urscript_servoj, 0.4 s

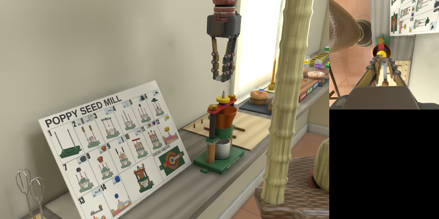R joints -37 -10 25 104 0 60 -110, 386 265 307, 0 -1 -100, 56 83 -1, 23. Torso joints 249. Base. Camera -595 388 564, 93 5 -36, 6 -100 -1
servoj([-0.6397, -0.1744, 0.4396, 1.8236, -0.0022, 1.0547, -1.9113])
rq_move(211)
set_torso([0.249])
set_base([0.000, 0.000, 0.0000])

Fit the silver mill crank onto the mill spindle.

servoj([-0.6379, -0.1782, 0.4450, 1.8325, -0.0042, 1.0432, -1.9114])
rq_move(229)
set_base([0.000, 0.000, 0.0002])
